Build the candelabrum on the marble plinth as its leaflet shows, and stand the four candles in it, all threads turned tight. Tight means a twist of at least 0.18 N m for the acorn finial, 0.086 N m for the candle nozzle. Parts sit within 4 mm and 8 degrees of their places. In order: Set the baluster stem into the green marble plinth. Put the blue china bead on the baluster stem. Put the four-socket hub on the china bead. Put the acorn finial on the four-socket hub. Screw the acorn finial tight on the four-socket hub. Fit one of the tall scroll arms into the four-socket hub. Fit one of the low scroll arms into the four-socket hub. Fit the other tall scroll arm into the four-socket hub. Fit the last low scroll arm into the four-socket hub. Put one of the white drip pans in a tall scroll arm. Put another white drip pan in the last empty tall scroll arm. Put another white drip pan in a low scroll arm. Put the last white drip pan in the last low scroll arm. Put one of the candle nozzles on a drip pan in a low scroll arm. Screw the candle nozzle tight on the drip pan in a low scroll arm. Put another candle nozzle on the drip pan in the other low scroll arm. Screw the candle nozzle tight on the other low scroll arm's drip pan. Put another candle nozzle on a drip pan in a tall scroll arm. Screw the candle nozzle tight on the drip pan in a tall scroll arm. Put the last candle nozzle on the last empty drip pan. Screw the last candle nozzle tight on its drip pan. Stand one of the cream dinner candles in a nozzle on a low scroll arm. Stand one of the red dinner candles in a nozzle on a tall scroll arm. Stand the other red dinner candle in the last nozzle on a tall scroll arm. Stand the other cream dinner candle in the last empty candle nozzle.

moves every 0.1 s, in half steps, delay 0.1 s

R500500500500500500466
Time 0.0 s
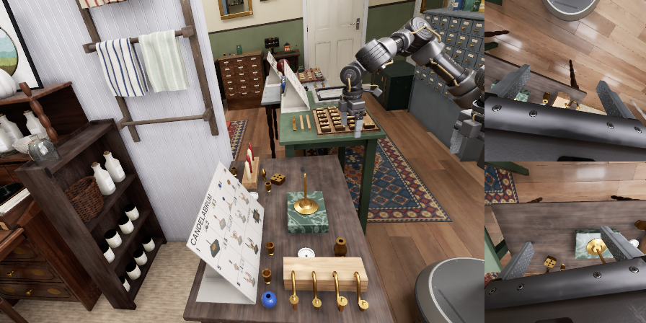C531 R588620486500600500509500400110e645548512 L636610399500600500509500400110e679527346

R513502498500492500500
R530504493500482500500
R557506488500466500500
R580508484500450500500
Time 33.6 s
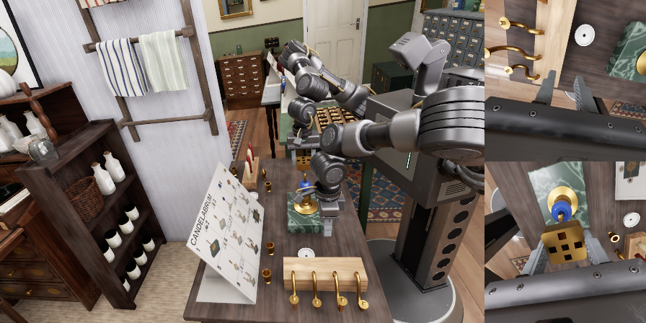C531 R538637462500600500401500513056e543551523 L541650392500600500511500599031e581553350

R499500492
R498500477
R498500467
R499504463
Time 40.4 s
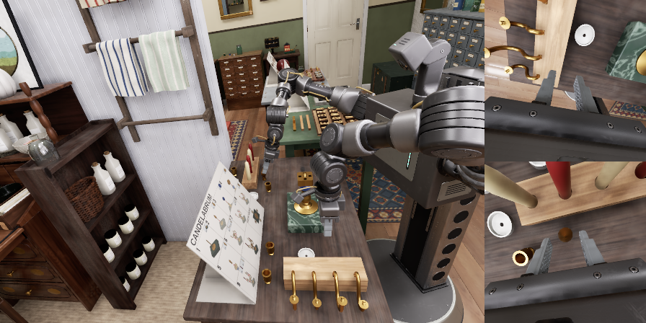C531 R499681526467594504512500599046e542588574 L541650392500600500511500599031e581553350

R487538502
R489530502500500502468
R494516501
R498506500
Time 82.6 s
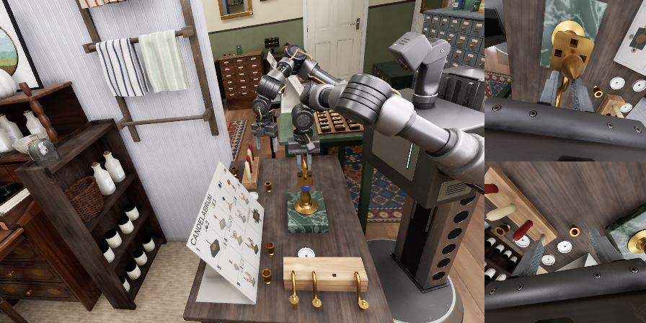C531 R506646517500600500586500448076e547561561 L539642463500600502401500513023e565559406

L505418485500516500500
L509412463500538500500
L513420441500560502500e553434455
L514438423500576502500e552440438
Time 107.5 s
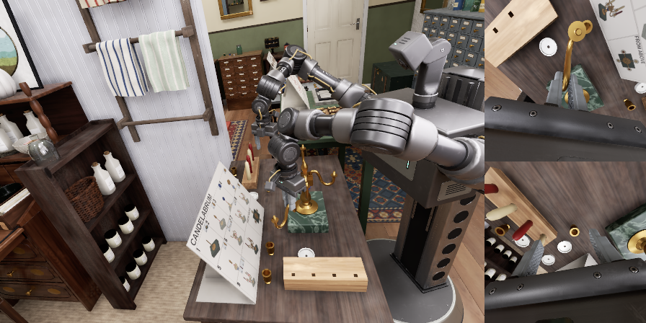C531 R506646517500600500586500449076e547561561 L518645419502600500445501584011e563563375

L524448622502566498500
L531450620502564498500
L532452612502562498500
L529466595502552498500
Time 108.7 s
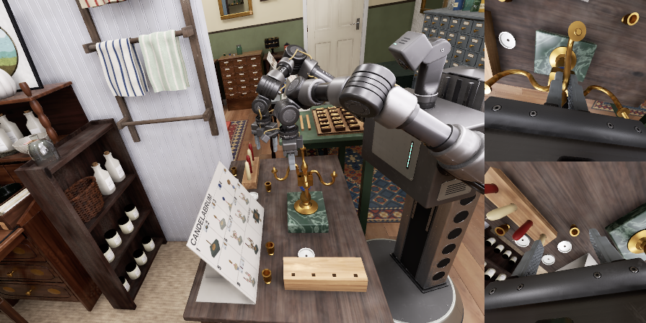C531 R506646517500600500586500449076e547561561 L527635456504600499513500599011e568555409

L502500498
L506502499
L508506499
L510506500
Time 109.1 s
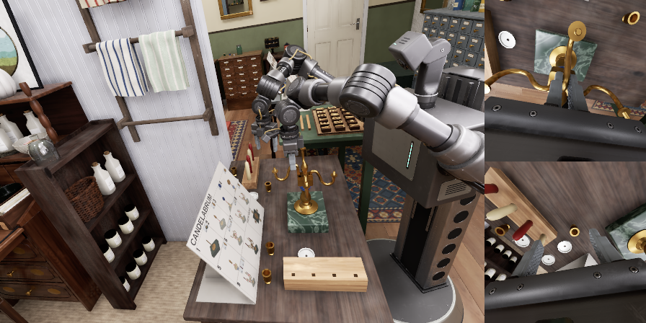C531 R506646517500600500586500448076e547561561 L527635456504600499513500599011e568555409

L507508497
L504510499
L502512498
L502510500502500502500
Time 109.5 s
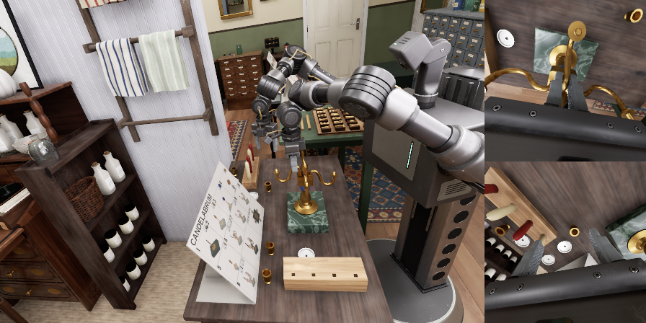C531 R506646517500600500586500448076e547561561 L529637456504600499513500599011e567556408

L500510500
L500514500501502504500
L500500500500500500500
L500498500500500500500
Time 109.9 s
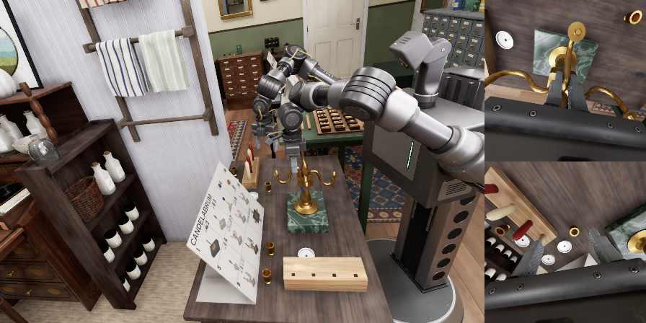C531 R506646517500600500586500449076e547561561 L528638456502600500513499599011e567556406

hold
hold
hold
hold
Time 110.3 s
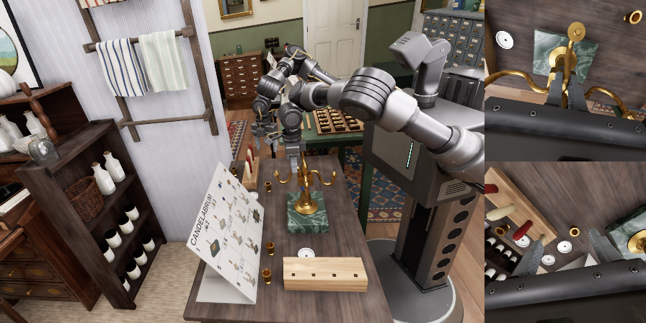C531 R506646517500600500586500448076e547561561 L528638456502600500513499599011e567556406

L500498502
L500490502500500502500
L498482502
L494482501498502500500
L489488502
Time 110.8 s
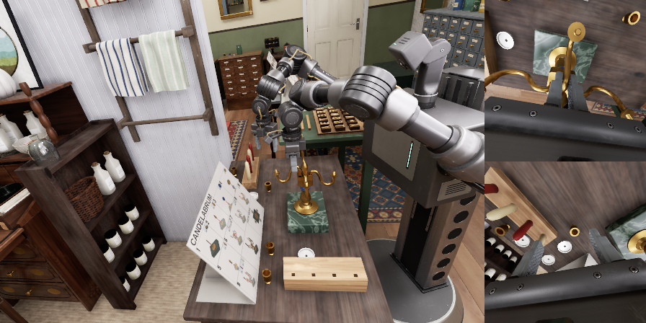C531 R506646517500600500586500448076e547561561 L528637456502600500513500599011e568555407

hold
hold
hold
hold
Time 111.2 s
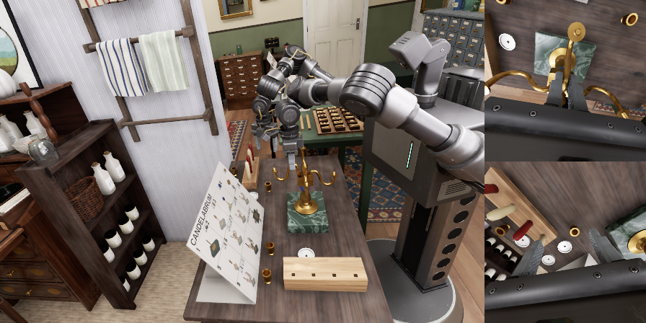C531 R506646517500600500586500448076e547561561 L527635457502600499514500599011e568555409

hold
hold
L498502500
hold
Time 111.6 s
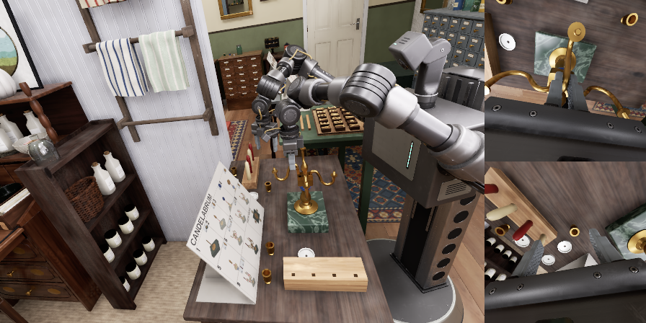C531 R506646517500600500586500448076e547561561 L527635457502600499514500599011e568555409

hold
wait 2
L504500499
L509502498502500502500
L509504498501498504500
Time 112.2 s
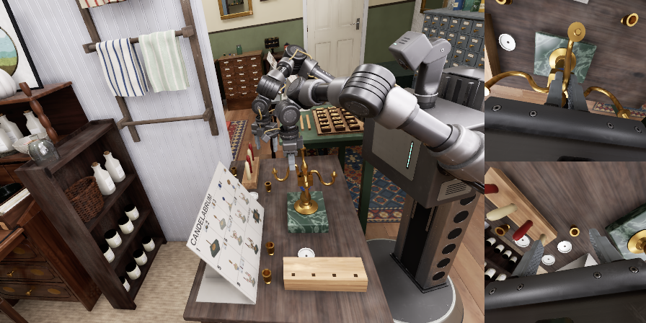C531 R506646517500600500586500448076e547561561 L527636457502600499514500599011e568555409

L507506497501498504500
L506508499
L502510500
L500510500500500502500
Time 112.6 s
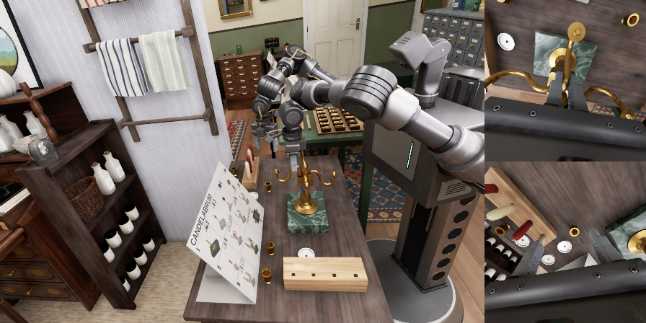C531 R506646517500600500586500448076e547561561 L528637456500600500513500599011e567555406

L500510498
L502510498502500502500
L502512500501500504500
L502512500501502504500
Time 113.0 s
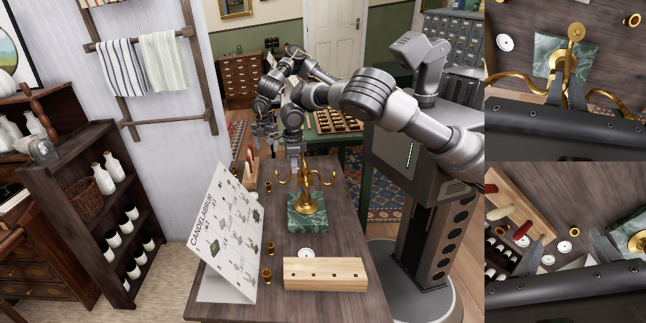C531 R506646517500600500586500448076e547561561 L528639456499600500513500599011e567556405

L502510500501500504500
L502510500501500504500
L502512500
L502512500500500502500
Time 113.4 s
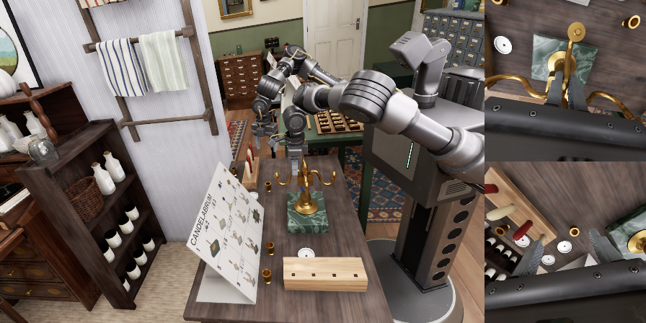C531 R506646517500600500586500448076e547561561 L528641456496600501513500599011e566557404

L502512500500500502500
L502510500
hold
hold
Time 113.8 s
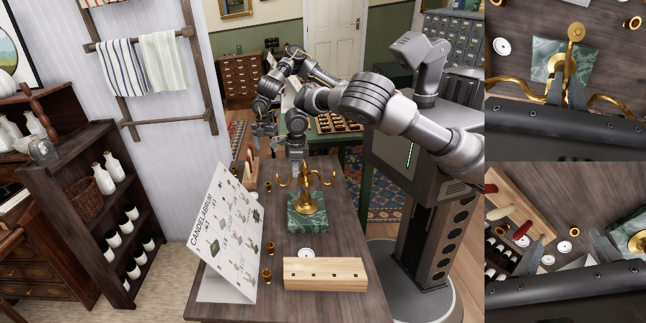C531 R506646517500600500586500449076e547561561 L528643456493600501513500599011e565558403

L500498500500500500500
hold
hold
hold
L500500500500500500512
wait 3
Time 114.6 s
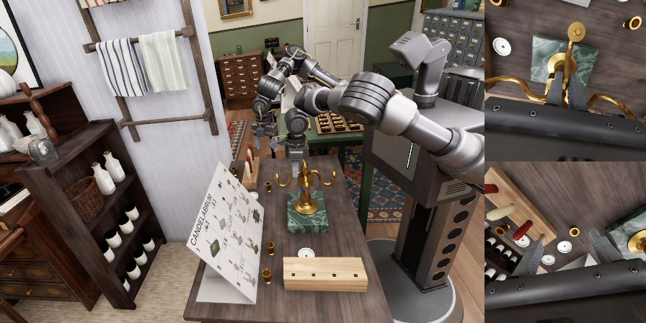C531 R506646517500600500586500448076e547561561 L528643456493600501513500599011e565558403

hold
hold
R495502495 L502492498
R483506483500498500500 L502474498
R468514466500496500500 L501454494500502500540
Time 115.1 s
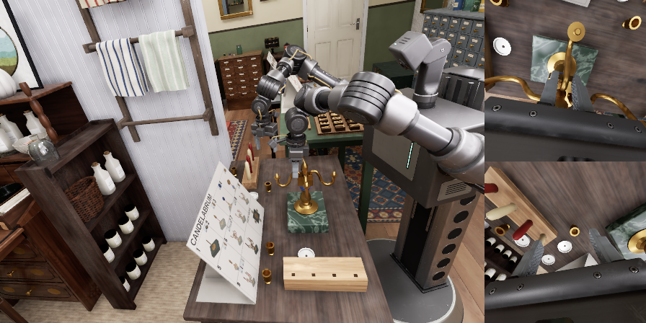C531 R505647516500600500586500448076e547561561 L529642456494600501513500599023e565558403

R447522445500492500500 L497434481500504500540
R432534430500490500500 L488436457500510498540
R423550423500488500500e440544409 L470466419498520498540
R428570426500486502500e440560416 L454498388498528498540
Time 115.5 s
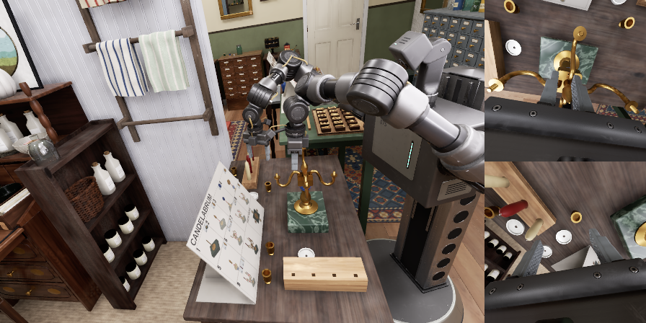C531 R495652505501600500588499453076e539564549 L527631451494600501518500598023e570551401

R442592440500486502500e445574433 L448518374498532498540
R457602457500488502500e453582455 L448528376498534498540
R474594475500492500500e465576471 L452544383498536500540
R486580487500494502500e477560483 L457564394498538500530
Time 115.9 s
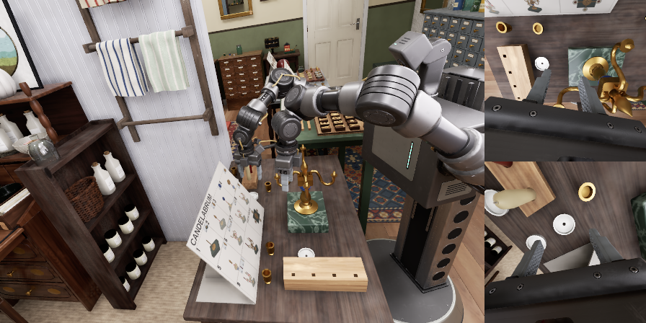C531 R484670494501600500592499461076e528578535 L517635426496600501539501592054e569551387

R493560493e487540494 L465590412498538500500
R498542498e492526499 L474606430498534500500
L481610450498530500500e461566466
L486598465498526500500e466566473
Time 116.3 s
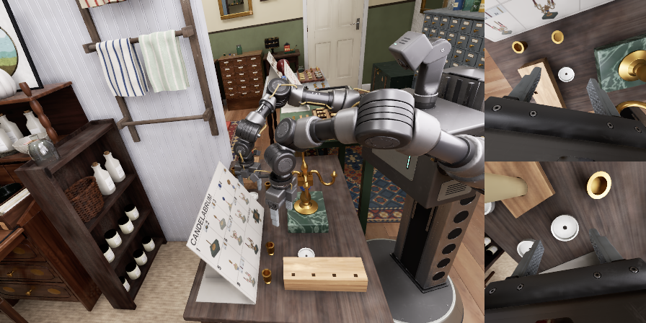C531 R482681493500600500593500463076e524587532 L511653409497600501561501579077e565560376

L492574478498520500500e473556481
L496544487500512500500e484536487
L499518494e494516489
R502500500 L500506498
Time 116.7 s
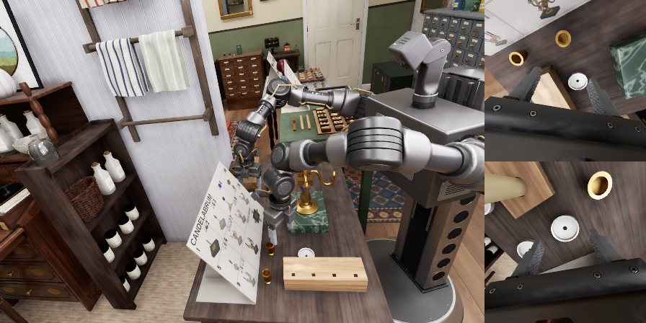C531 R482681493500600500593500463076e524587532 L509666405497600501570501571077e559571372

hold
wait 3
L500498500
hold
hold
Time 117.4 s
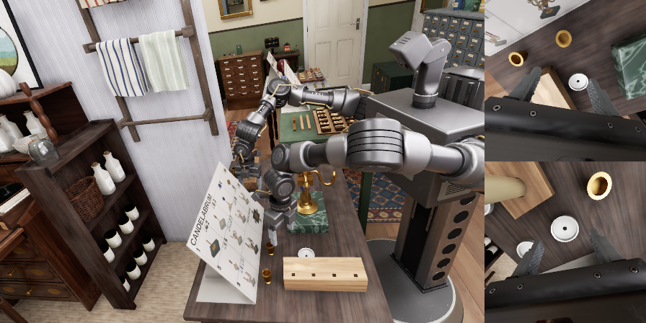C531 R483681493500600500593500463076e524587532 L509667405497600501570501571077e559571371

hold
R498512500
R498528500500500498500
R500542500e490542500
R500548500
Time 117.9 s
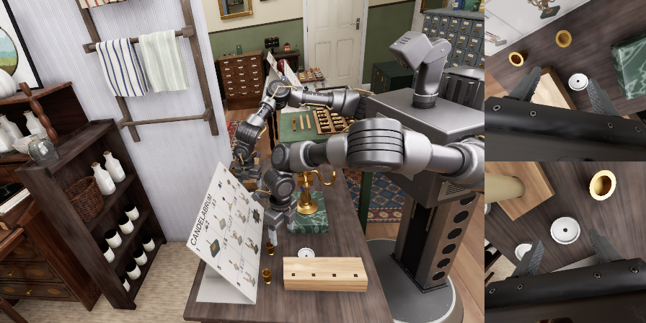C531 R482684493501600500593500463076e524589532 L509666405497600501570501571077e559571372

R500546502
R500540500500500500468
R500522498 L502498500
hold
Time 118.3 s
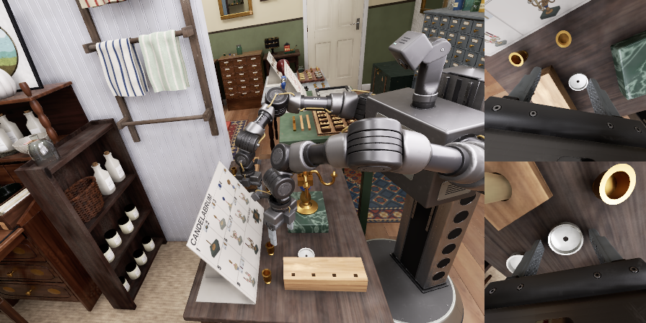C531 R482692493501600500593499463075e522597532 L509667405497600501570501571077e559571372

hold
hold
L500500500
R500496500
R502478500
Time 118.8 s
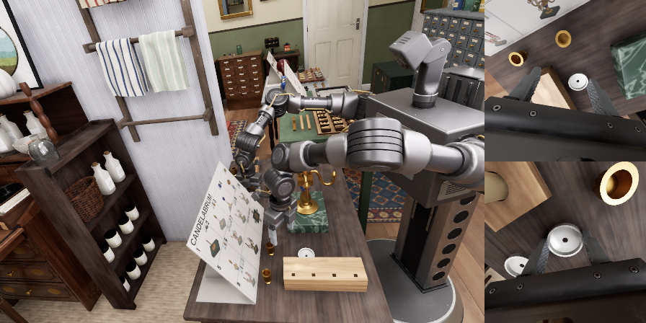C531 R482693493501600500593499463055e522598532 L509666405497600501570501571077e559571372

R506454499
R521426496
R543408490
R564394485498500500500e526426533
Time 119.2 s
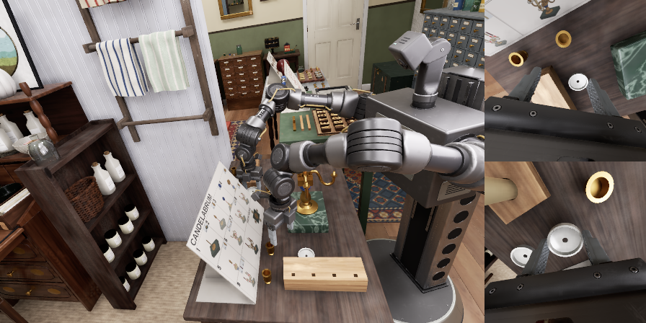C531 R485683492500600500593500463055e523593533 L509667405497600501570501571077e559571372

R577388482e532420534
R583384483498500500500e540408526
R585384481e545406519
R585386481e550406513
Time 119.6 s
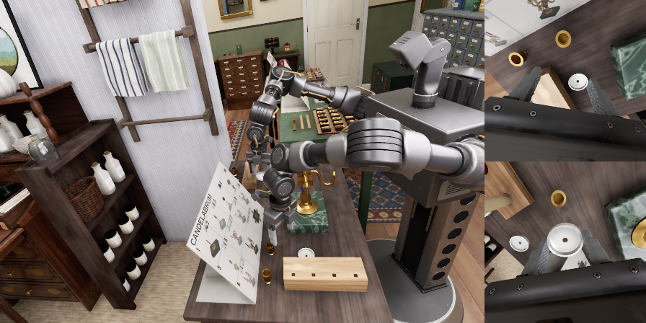C531 R500661489499600499593500463055e529577540 L509666405497600501570501571077e559571372

R585386481498500498500e557406509
R585386481e559412509
R587388482e566414506
R589390480e573416503
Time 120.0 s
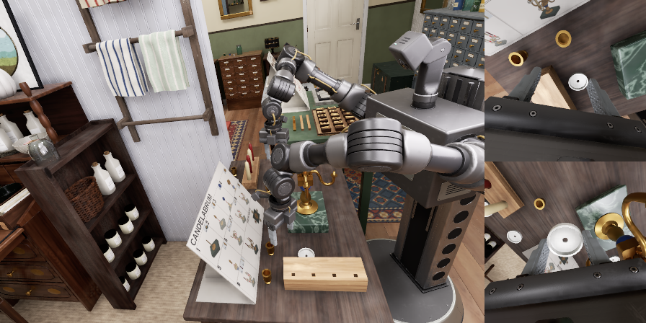C531 R514641486499600498593500463055e540558543 L509667405497600501570501571077e559571372

R589400480498500500500e570428505
R587426480e554450506
R576456484
R549496489
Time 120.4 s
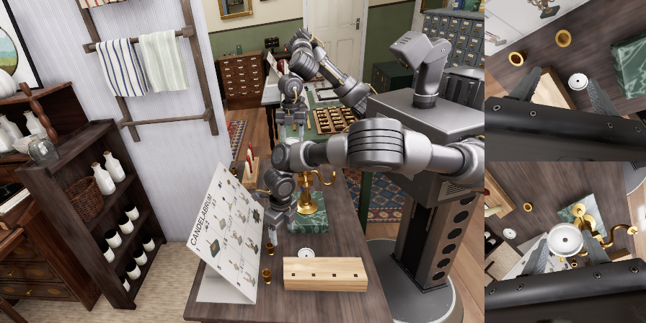C531 R534621482499600497593500463055e554544544 L509666405497600501570501571077e559571372

R521522494
R505526497
hold
R500500500
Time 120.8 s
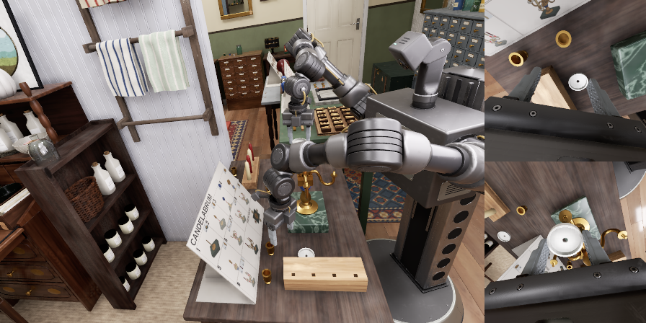C531 R538624481500600497593499463055e554544544 L509667405497600501570501571077e559571372

hold
hold
R508502514
R518504526
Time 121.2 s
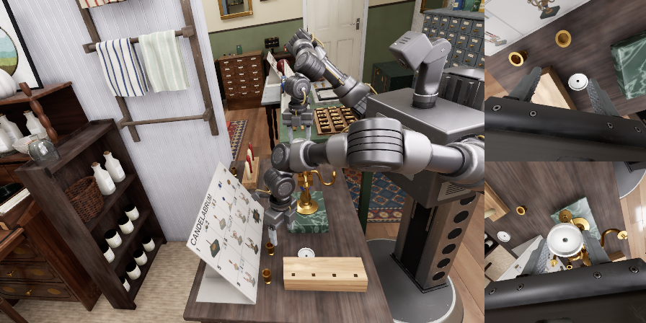C531 R538623481500600497593499463055e553545544 L509666405497600501570501571077e559571372

R523506529
R520510524
R512516512
R504520503
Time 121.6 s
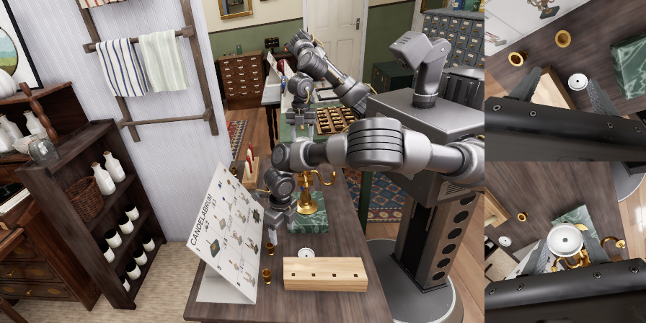C531 R542625486499600497593499463055e555546550 L509666405497600501570501571077e559571372

R500522498
R500522500
R500522500
R500520500
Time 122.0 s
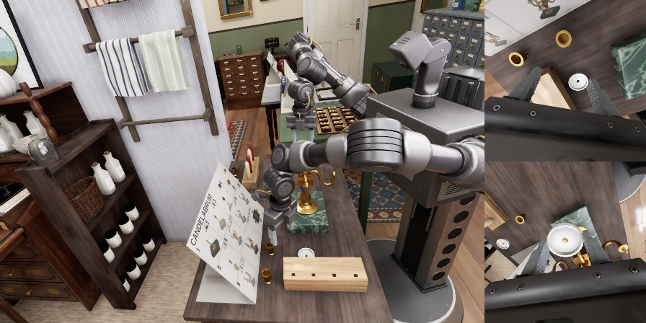C531 R542630486500600497593499463055e553548550 L509666405497600501570501571077e559571372

hold
hold
hold
R500500500500500500513
hold
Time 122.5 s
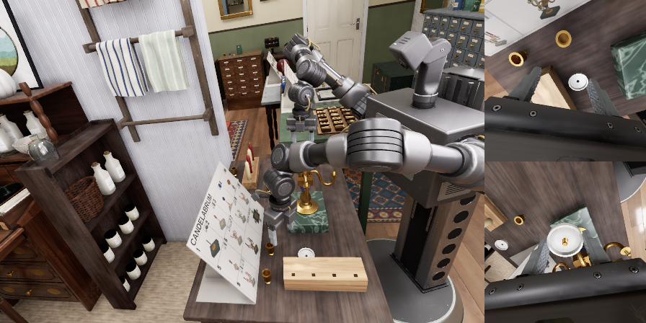C531 R542632486500600497593499463055e551549550 L509666405497600501570501571077e559571372

hold
hold
R500496500 L502500500500502500500
R500484500e512488500 L510506500498510500500
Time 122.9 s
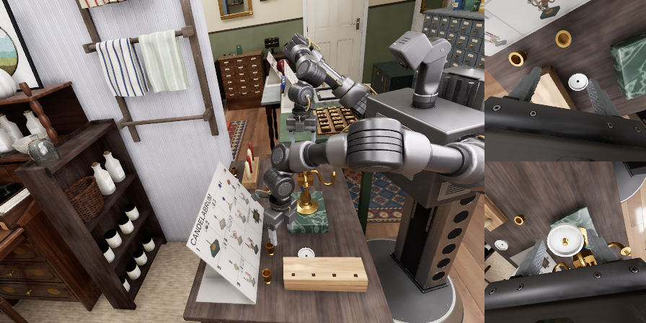C531 R542632486500600497593499463068e551549550 L509666405497600501570501571077e559571372

R500468500e522480502 L521512498498520500500
R502450500 L537520497498536498500
R502438502500500500508 L551526497498548498500e504512468
R502444500 L562534497498558498500
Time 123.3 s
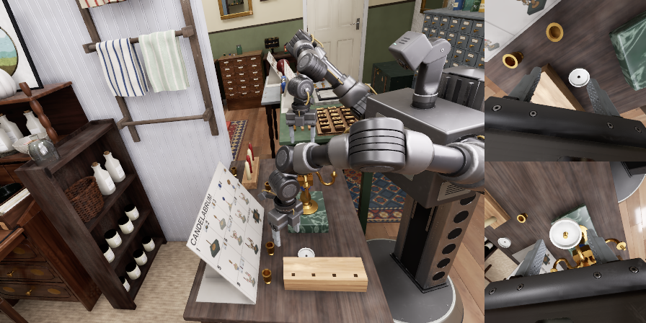C531 R542625486500600497593499463068e555546550 L514669405498600500582502558077e560571370

R500460500 L566540496501562496500
R500480500 L558544496501556496500
L543546500501544496500e493526482
L524542500500524498500e489538484
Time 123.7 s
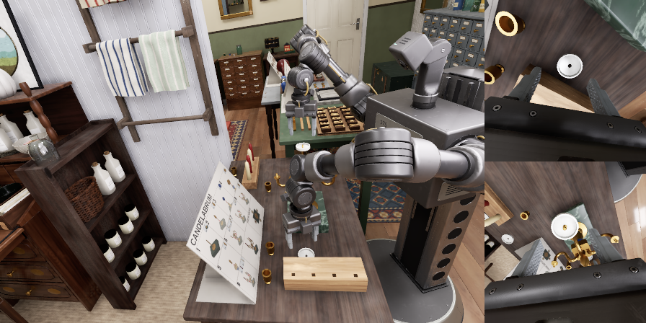C531 R542618486500600497593499463076e559543551 L526678404500600500598500522077e560573364

L508534499e488536490
L502520498e492522497
L500508500
hold
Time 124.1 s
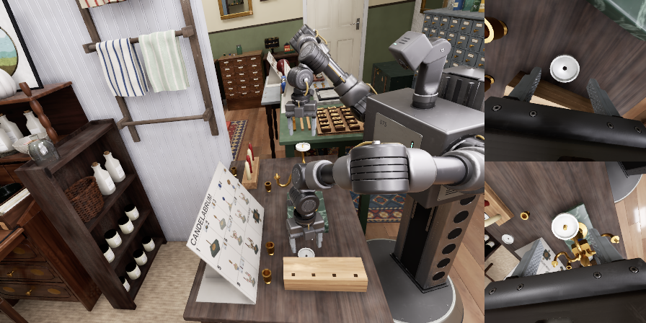C531 R542618486500600497593499463076e559542551 L528683404501600500599499515077e558579362

hold
hold
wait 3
R500502500
hold
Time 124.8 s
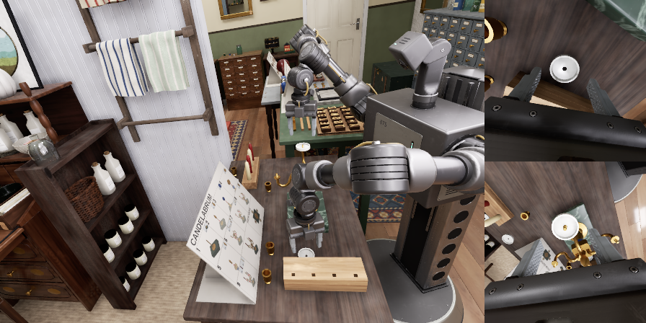C531 R542618486500600497593499463076e559543551 L528684404500600500599499515077e558580362

hold
hold
L500510500
L500522498498502502500
L500534498
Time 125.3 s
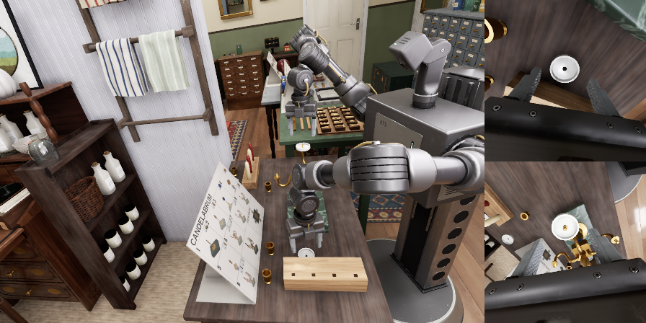C531 R542618486500600497593499463076e559543551 L528684404500600500599500515077e558580362

L500540500
L500538500
L500530500502500500468
L500516500
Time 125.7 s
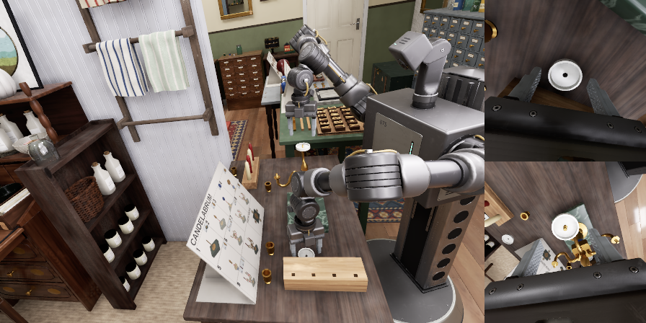C531 R542618486500600497593499463076e559543551 L528691404500600499599500514077e556585363

hold
hold
hold
hold
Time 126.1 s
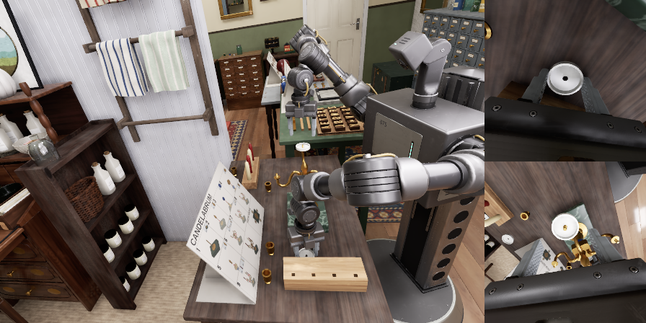C531 R542618486500600497593499463076e559543551 L528693404500600500599500514054e556587363

L500498500
L500482500
L500460500
L500434500500502500500
L502412502500504500500
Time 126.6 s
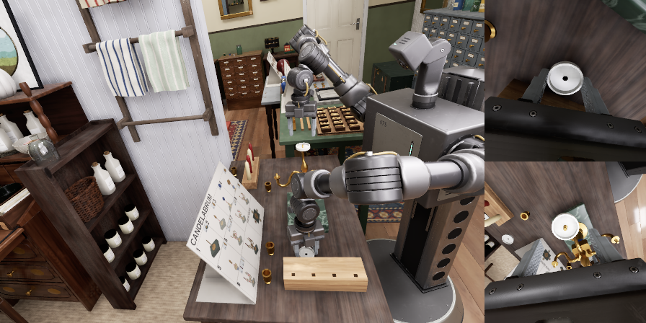C531 R542618486500600497593499463076e559543551 L528690404500600500599500514054e556585362

L503394505500508498500
L503380507500510498500e540414503
L503374505500512498500
L503372507502512500500
